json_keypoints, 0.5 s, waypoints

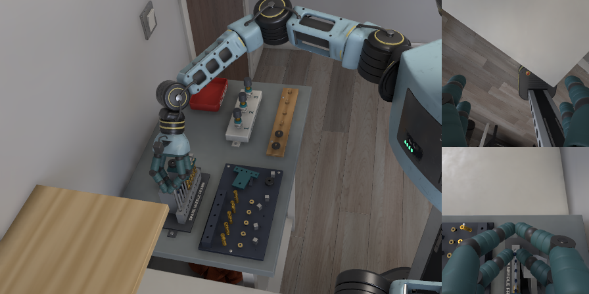R 582 -306 161, 33 47 -82, 82 -57 0, 0, tips 19 -7 131, 19 6 131, -19 8 131, -19 -10 131. L 443 260 285, 0 0 -100, 0 -100 0, 112, tips 19 66 131, 19 -66 131, -19 -66 131, -19 66 131. Base. Camera 628 460 1072, -16 -66 -73, -93 35 -11
{"right": {"points": [542.3, -362.2, 259.6, 573.6, -300.2, 161.3, 589.9, -311.7, 161.2], "thumb": [18.6, -6.6, 130.6], "index": [18.6, 6.5, 130.6], "middle": [-18.6, 7.9, 130.6], "ring": [-18.6, -9.5, 130.6]}, "left": {"points": [442.9, 260.0, 405.1, 442.8, 194.1, 285.1, 442.6, 325.8, 285.1], "thumb": [18.6, 66.1, 131.0], "index": [18.6, -66.1, 131.0], "middle": [-18.6, -66.1, 131.0], "ring": [-18.6, 66.1, 131.0]}, "base": [0.0, 0.0, 0.000]}

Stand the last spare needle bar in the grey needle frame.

{"right": {"points": [542.3, -362.0, 248.8, 573.0, -299.7, 150.4, 589.5, -311.1, 150.4], "thumb": [18.6, -4.3, 129.8], "index": [18.6, 3.2, 128.7], "middle": [-18.6, 4.3, 129.0], "ring": [-18.6, -6.1, 129.1]}, "left": {"points": [442.8, 259.8, 405.2, 442.6, 193.8, 285.3, 442.5, 325.5, 285.1]}, "base": [-0.1, 0.0, 0.000]}
